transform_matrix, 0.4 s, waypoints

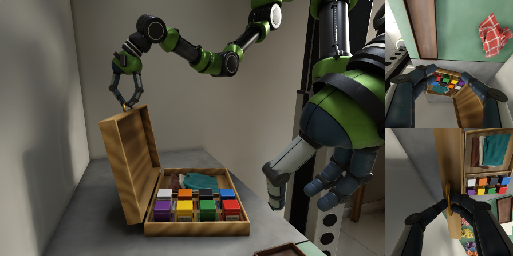R 680 180 341, 6 13 -99, -100 7 -5, 1, tips 0 -9 145, 12 9 146, -12 10 146. L 378 614 262, 12 -32 -94, 98 20 6, 46, tips 0 32 146, 12 -31 147, -12 -31 147. Base. Camera 530 827 399, -8 -97 -22, -100 9 0
right matrix: -0.066 -0.996 0.060 0.680 -0.989 0.073 0.130 0.180 -0.134 -0.051 -0.990 0.341; gripper: 0.001; thumb: 0.000 -0.009 0.145; index: 0.012 0.009 0.146; middle: -0.012 0.010 0.146
left matrix: -0.166 0.979 0.119 0.378 0.926 0.196 -0.324 0.614 -0.341 0.056 -0.939 0.262; gripper: 0.046; thumb: 0.000 0.032 0.146; index: 0.012 -0.031 0.147; middle: -0.012 -0.031 0.147
base: 0.000 0.000 0.000

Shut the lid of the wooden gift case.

right matrix: -0.062 -0.995 0.083 0.664 -0.987 0.074 0.141 0.182 -0.147 -0.073 -0.986 0.347; gripper: 0.000; thumb: 0.000 0.006 0.137; index: 0.012 -0.003 0.141; middle: -0.012 -0.001 0.142
left matrix: -0.165 0.979 0.119 0.378 0.926 0.196 -0.324 0.614 -0.341 0.056 -0.939 0.262; middle: -0.012 -0.030 0.147
